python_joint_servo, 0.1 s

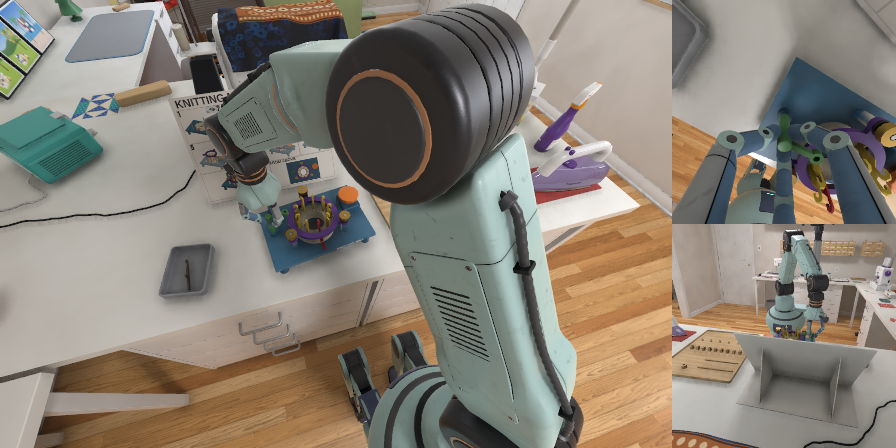R joints -28 23 92 -6 55 116, 445 240 121, -1 1 -100, 7 -100 -1, 9, tips 0 -12 146, 11 7 145, -11 7 146. Torso joints 154. Camera 48 189 642, 53 -16 -83, -30 -96 0
arm.servo_j([-0.486, 0.407, 1.607, -0.102, 0.960, 2.033])
arm.gripper.move(0.009)
arm.move_thumb(0.000, -0.012, 0.146)
arm.move_index(0.011, 0.007, 0.145)
arm.move_middle(-0.011, 0.007, 0.146)
torso.move(0.154)

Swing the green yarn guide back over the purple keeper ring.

arm.servo_j([-0.485, 0.406, 1.604, -0.103, 0.964, 2.029])
arm.gripper.move(0.013)
arm.move_thumb(0.000, 0.009, 0.133)
arm.move_index(-0.014, -0.008, 0.126)
arm.move_middle(0.015, -0.010, 0.126)
